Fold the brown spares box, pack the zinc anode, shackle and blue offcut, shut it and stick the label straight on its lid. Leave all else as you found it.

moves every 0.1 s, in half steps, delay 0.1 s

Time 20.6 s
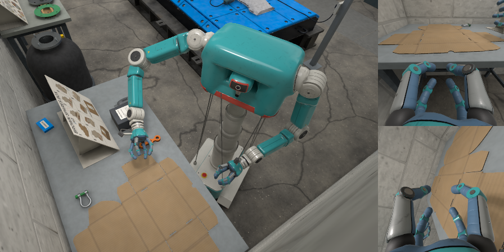C553 R451746393523523405526592529055t500466623i534500623m500534623r466500623e440703509 L543768375417525450448432551032t500523623i523500623m500477623r477500623e649751442

R522510484516498504500 L494468421499504466500e489484390
R526512482520500504500 L493466411500504462500
R532512481524500504500 L491462409500506460500
R534514479526498505500 L489462406500506460500
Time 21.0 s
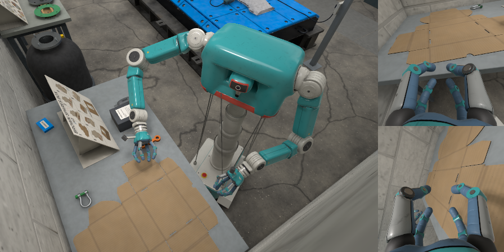C553 R456749390523536410524588541055t500466623i534500623m500534623r466500623e439699504 L541762357425545452434448554033t500523623i523500623m500477623r477500623e646748420

R536516477527498507500 L481468408500506462500e455442385
R536516477527498507500 L468474413499504468500e441440400
R534514479525498507500 L451488425500502482500e428450433
R530512481523498506500 L434500435e418460458
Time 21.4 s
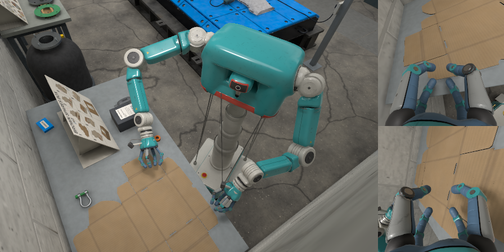C553 R464754384522554419520579558055t500466623i534500623m500534623r466500623e439689491 L536756337438563454425466556033t500523623i523500623m500477623r477500623e636736395

R526512482522498504500 L425508442e414464472
R523510486520500504500 L429510449498500500500e414462476
R517510490516500504500 L445510463
R513512495512500503500 L466512477
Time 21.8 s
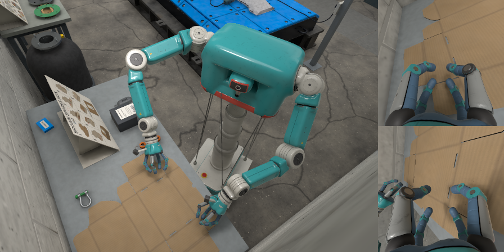C553 R469757380521567428517570570055t500466623i534500623m500534623r466500623e443679476 L520759324438564454424468557033t500523623i523500623m500477623r477500623e617727387

R508518497 L483520488500500500500
R506526499 L492526497
R504530500 L498528500
R502528502 L500526502
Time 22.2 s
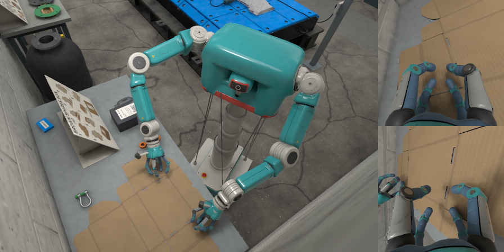C553 R471763379520569431516567572054t500466623i534500623m500533623r466500623e446680471 L516765322438564454424467557033t500523623i523500623m500477623r477500623e609723387

R500516502 L502516502
Rm500505501 Lr496500501
Rm500508502 L502510498r493500502
Rm500509502 Lr492500502
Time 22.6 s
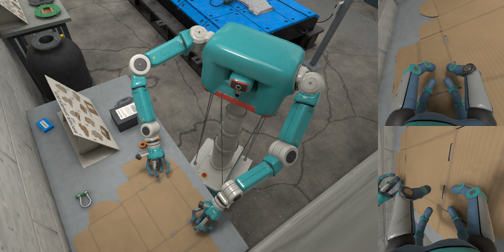C553 R471764380520570431516567572049t500466623i534500623m500528622r466500623e447681470 L516766322438564455425467557033t500523623i523500623m500477623r483500621e608724388

Rm500511502 L502510498r490500503
R502510500m500512502 L504512500r489500503
R506512503m500513502 L508516503r488500503
R511514507m500514503 L513516507r487500504
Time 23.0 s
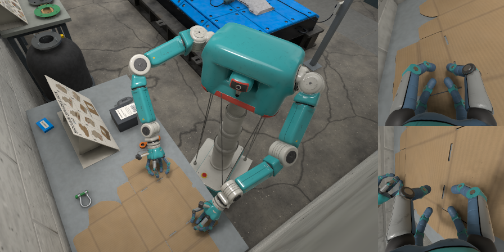C553 R471764380520570431516567572049t500466623i534500623m500528622r466500623e447681470 L516766322438564455425467557033t500523623i523500623m500477623r483500621e609724388

R517512512m500516503 L519514510r484500504
R523510514m500519503 L523512512r482500505
R521510514m500521503 L525514512r481500504
R519510514m500522502 L523514512r480500504
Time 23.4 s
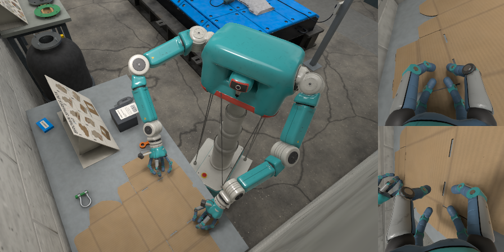C553 R474765382520570431516567572048t500466623i534500623m500527622r466500623e445683473 L519766324438563454425467557033t500523623i523500623m500477623r484500622e612726389

R517512514m500523502 L521514512r479500504
R511512511m500524502 L517514508r478500504
R507512507m500526502 Lr477500504
Rm500527502 L508516503r477500504
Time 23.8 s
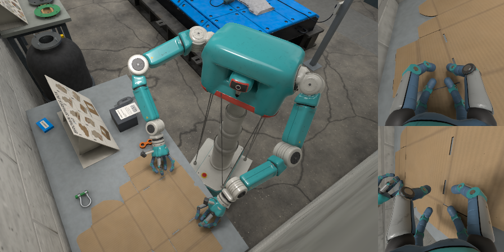C553 R476765383520569431516567572048t500466623i534500623m500527622r466500623e444685475 L521766326438563454425467557033t500523623i523500623m500477623r482500622e615728390

Rm500528501 Lr476500504
R505512507m500529501 L510516505r475500504
R517512514m500531501 L519516512
R528512523m500531501 L530518521r475500503
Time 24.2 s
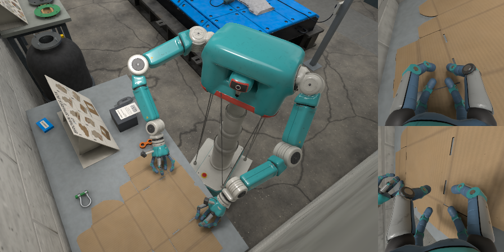C553 R476764383520569431516568572050t500466623i534500623m500529622r466500623e444686475 L522765326438563454425467557033t500523623i523500623m500477623r480500623e616728390

R530512527m500531501 L536518524r475500503
R532514527 L536518524e541520512
R532514527m500531500 L536520524r476500502
R533516527 L538520524
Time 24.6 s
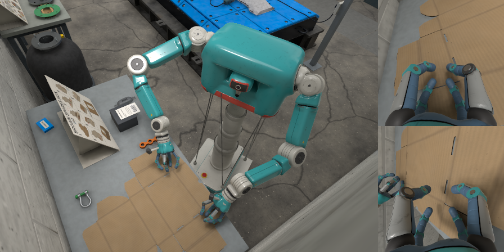C553 R482764388520569431516567572053t500466623i534500623m500532623r466500623e443689479 L527765331437563454425467557033t500523623i523500623m500477623r477500624e622732392

R533516527m500531500 L540520524
R526512525500500500500 L534518521
R518494518m500531500 L525500514
R505474511m500531500 L515482508r478500502
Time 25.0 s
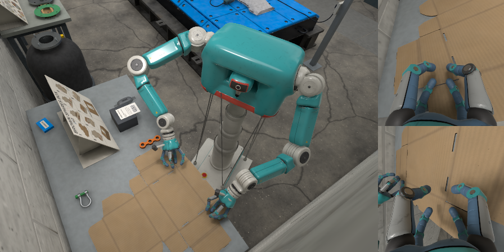C553 R488764392520569431516568572055t500466623i534500623m500534623r466500623e443693482 L533765335438563454425467557033t500523623i523500623m500477623r475500624e629735394

R489466505496500498500 L511476513500498502500
R476466504490500497500m500515498 L510480525499498508500r490500501
R452470501480502496500m500503499 L511488547500496516500r499500500e529524537
R432474499471502493500m500481501 L515494568504492524500r513500499e536538562
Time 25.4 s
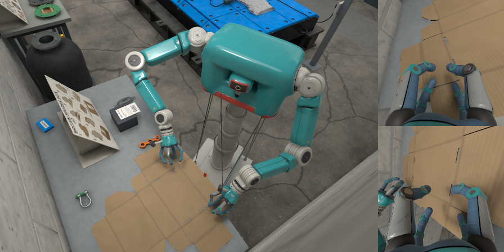C553 R485757393521566428517571569082t500466623i534500623m500561623r466500623e440689486 L535761339436562454425464556033t500523623i523500623m500477623r457500626e633737396

R415476502465502493500m500476500 L520498586505490531500r518500498e540548588
R409474503463502492500m500478500 L523496593505488533500r516500498
R407474501463502492500m500487499 L523496593505488533500r510500498
R410478499463502492500 L522500587503490532500
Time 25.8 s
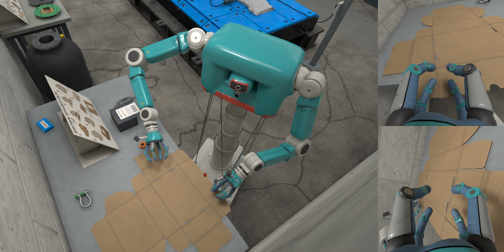C553 R466751393523544413522585548060t500466623i534500623m500539624r466500623e438696501 L540760358427548451431445548033t500523623i523500623m500477623r473500624e641746415

R420482500466502495500 L519512572499494528500
R440484502474502495500 L514522558496498524500
R468490501486502497500 L512532543492502521500r501500500
R490496499 L509538533490506519500
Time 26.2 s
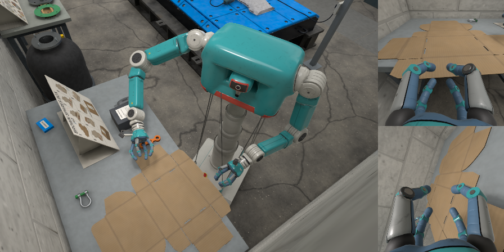C553 R450747393523523406526592529056t500466623i534500623m500535623r466500623e441706510 L543764372421532448442433546033t500523623i523500623m500477623r476500623e646751437

L506526521493504511500
hold
hold
hold
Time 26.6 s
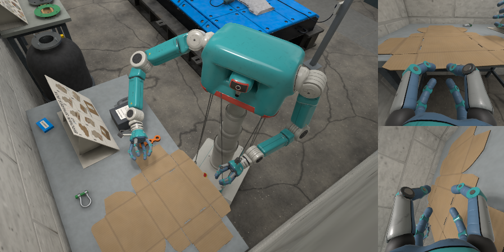C553 R450747393523523405526592528056t500466623i534500623m500535623r466500623e442707510 L544768376418524448448431551033t500523623i523500623m500477623r477500623e649751442

L486504497t500499500
L472512495t500494498i491500497m500508497r509500497
L465514493t500496500i497500500m500503500r503500500
L465512489500498500500t500495500i496500500m500504500r504500500
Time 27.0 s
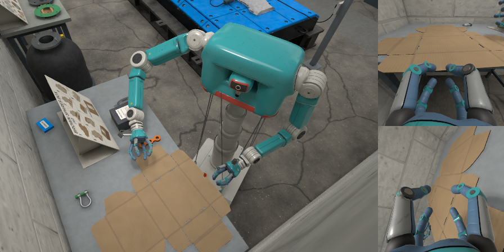C553 R450747393523523405526592528056t500466623i534500623m500535623r466500623e442707510 L540770375418524448448431551027t500520622i520500622m500480622r480500622e646751442

L468504483i498500501r502500501
L472500483t500496501i496500501m500503501r504500501
L483500490t500496500i496500500m500504500r504500500
Lt500495500i495500500m500504500r505500500
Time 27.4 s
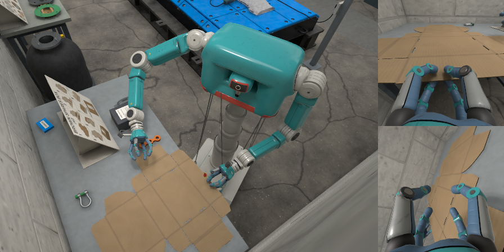C553 R450747393523523405526592529056t500466623i534500623m500535623r466500623e442707510 L533772372418524447448431550020t500516623i517500623m500483623r483500623e638752439

Lt500494500i495500500m500505500r505500500
Lt500495500i495500500m500504500r505500500
Lt500495500i495500500m500504500r505500500
Lt500495500i494500500m500505500r506500500
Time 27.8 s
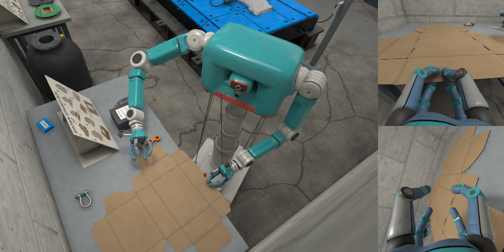C553 R450747393523523405526592528056t500466623i534500623m500535623r466500623e442707510 L533772371418524447448431550009t500510623i511500623m500487623r488500624e637752439

Lt500499500i495500500m500505500r500500499
Lt500496498i495500498m500504498r506500497
Lt500484490i479500485m500521486r523500485
Lt500474479i466500469m500534470r536500469
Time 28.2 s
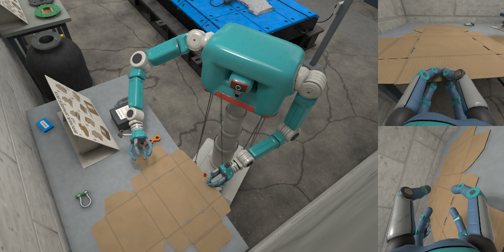C553 R450747393523523405526592528056t500466623i534500623m500535623r466500623e442707510 L533772371418524447448431550006t500508624i508500624m500489624r489500624e637752439

Lt500470473i461500458m500538461r540500459
Lt500472475m500537463r539500461
Lr538500462
Lm500536464
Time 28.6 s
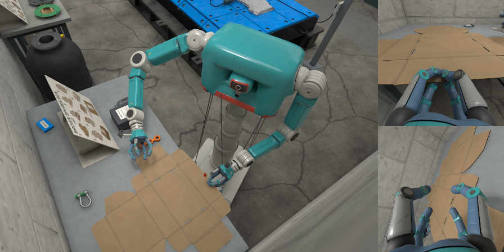C553 R450747393523523405526592528056t500466623i534500623m500535623r466500623e442707510 L533771371418523447448431551001t500506622i508500623m500492622r492500622e637752439

L506502503i462500459
L523502510502504496500
L542502520502506496500
L556502526502508498500e571490491
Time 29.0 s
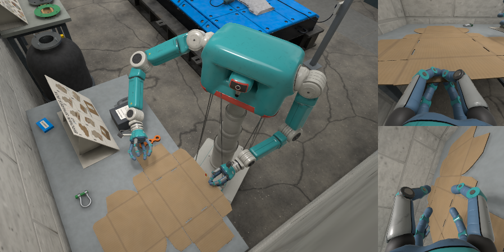C553 R450748393523523405526592528056t500466623i534500623m500535623r466500623e442707510 L536771373417523449449431552001t500506622i508500623m500492622r492500622e640752439

L562504528502508498500e579486490
L562504528502508498500e575484493
L558504528502508498500
L546506523500506500500
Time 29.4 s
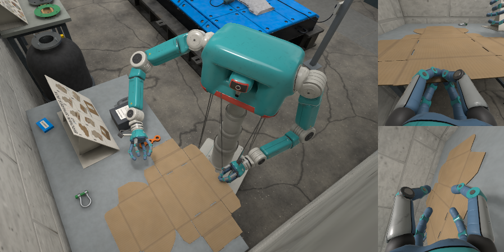C553 R450748393523523405526592528056t500466623i534500623m500535623r466500623e442707510 L548771378414522453452431554000t500505622i507500623m500492622r492500622e655749438

L531514515497502506500
L514536505492500519500
L500554498485498531500
L495558493483498532500
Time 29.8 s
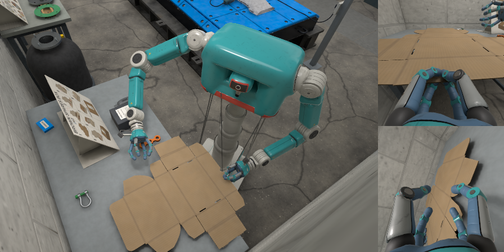C553 R450747393523523405526592528056t500466623i534500623m500535623r466500623e442707510 L553775381412509454461430560000t500505622i508500623m500492622r492500622e661748440

R500498500 L493552493487500529500t500473477
L494532495494500516500
L498516498
hold
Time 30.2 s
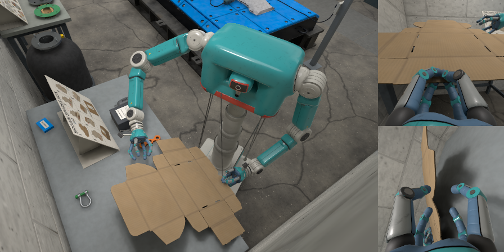C553 R450747393523523405526592528056t500466623i534500623m500535623r466500623e442707510 L551783380412487454474430567000t500505622i508500623m500491622r491500623e650751438

hold
hold
hold
R500498498
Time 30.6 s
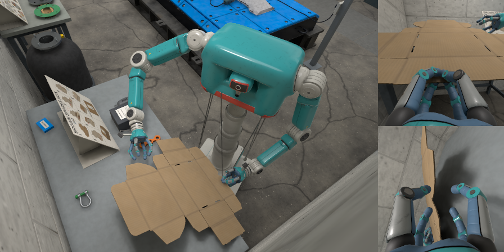C553 R450747393523523405526592528056t500466623i534500623m500535623r466500623e442707510 L551783380412487454474431567000t500505622i508500623m500491622r491500623e650751438

Lt500474478i461500458
R500498498
hold
hold
R506496484500500498500
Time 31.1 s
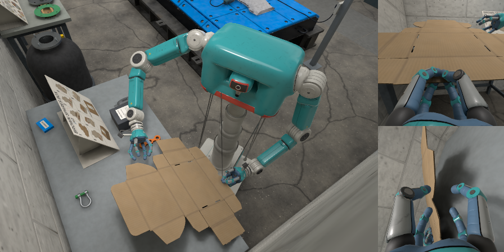C553 R450747392523523405526592528056t500466623i534500623m500535623r466500623e442707510 L551783380412487454474431567000t500505622i508500623m500491622r491500623e650751438

R511492467502500496500
R516492459
R516492457
R518494458
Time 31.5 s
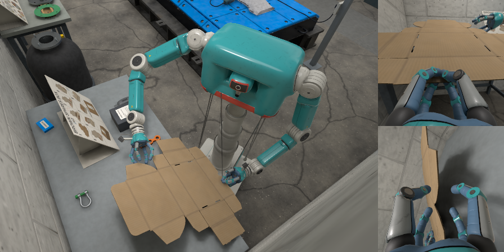C553 R453746386524523406528591529056t500466623i534500623m500535623r466500623e442707504 L551783380412487454474431567000t500505622i508500623m500491622r491500623e650751438

R518494456
R516494457
R514494463
R510496479
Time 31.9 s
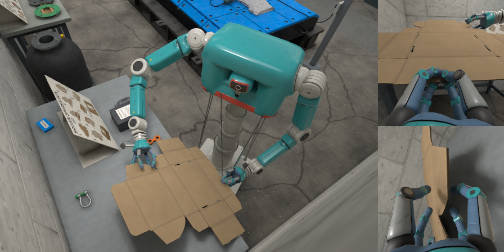C553 R456745376524523406528591529056t500466623i534500623m500535623r466500623e444707495 L551783380412487454474431567000t500505622i508500623m500491622r491500623e650751438

hold
hold
Rt500505500i496500500m500496500r504500500
Rm500495500r505500500
Rt500505500i496500500m500495500r505500500
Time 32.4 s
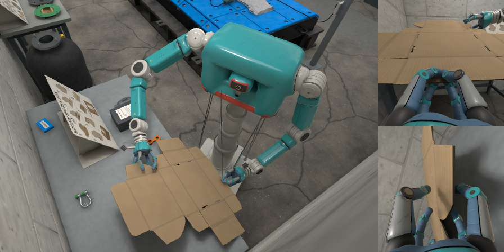C553 R457745374524523406528591529054t500466623i534500623m500534623r466500623e445708493 L551783380412487454474431567000t500505622i508500623m500491622r491500623e650751438

Rt500506500i496500500m500495500r505500500 Lt501475479i461500457m501537463
Rt500505500i496500500m500495500r505500500
Rt500505500i496500500m500495500r505500500
Rt500505500i496500500m500495500r505500500
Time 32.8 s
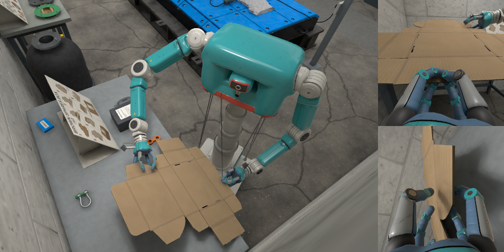C553 R457745374524523406528591529041t500474623i529500623m500528623r472500623e445708493 L551783380412487454474431567000t500505622i508500623m500491622r491500623e650751438

Rt500505500i496500500m500495500r505500500
Rt500505500i496500500m500495500r505500500
Rt500505500i496500500m500495500r505500500
Rt500505500i496500500m500495500r505500500
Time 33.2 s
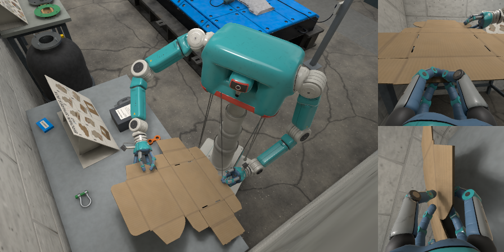C553 R457745374524523406528591529030t500480623i525500623m500523623r478500623e445708493 L551783380412487454474431567000t500505622i508500623m500491622r491500623e650751438

Rt500505500i496500500m500495500r505500500
Rt500505500i496500500m500495500r505500500
Rt500505500i496500500m500495500r506500500
Rt500505500i495500500m500495500r506500500
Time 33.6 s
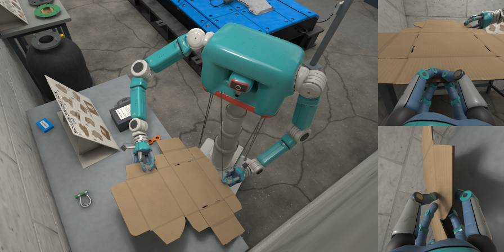C553 R457745374524523406528591529018t500486623i520500623m500517623r483500623e445708493 L551783380412487454474431567000t500505622i508500623m500491622r491500623e650751438

Rt500506500i495500500m500494500r506500500
Rt500506499i495500500m500494499r506500499 Lt501475480i461500456m501537463
Rt500506499i495500500m500494499r506500499 Lt501475480m501537463
Rt500500499i495500500m500499499r506500499 Lt501475480m501537463
